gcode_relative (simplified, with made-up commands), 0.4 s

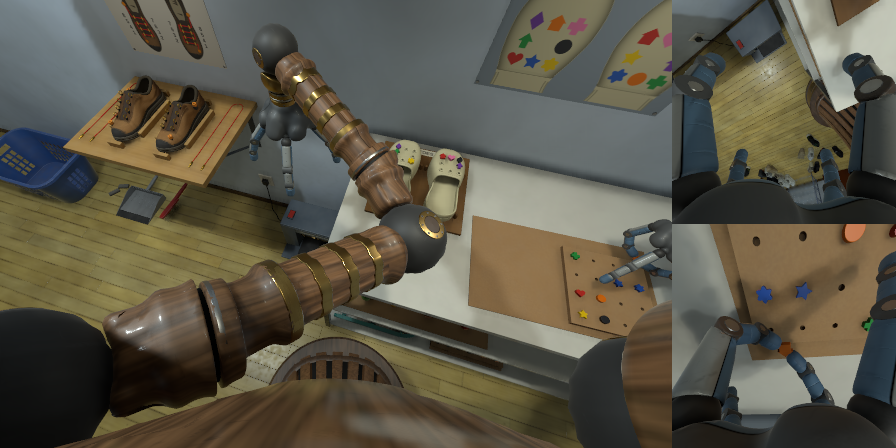R 453 -855 57, 0 -1 -100, 89 46 0, 18, tips 0 -19 163, 140 0 162, 0 19 162, -138 0 164. L 633 126 258, 0 0 -100, 0 -100 0, 195, tips 0 110 179, 110 0 179, 0 -110 179, -110 0 179. Base. Camera 101 -5 856, 48 2 -87, 4 -100 0

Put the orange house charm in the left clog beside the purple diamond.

T1 G91 G1 X46.5 Y80.2 Z22.0 A0.3 B0.0 C0.0 S16.3
T1 M100 (index) 3.3 0.0 -3.0
T1 M100 (middle) 0.0 0.7 1.2
T1 M100 (ring) -1.6 0.0 -1.6
T2 G91 G1 X0.3 Y0.2 Z-0.2
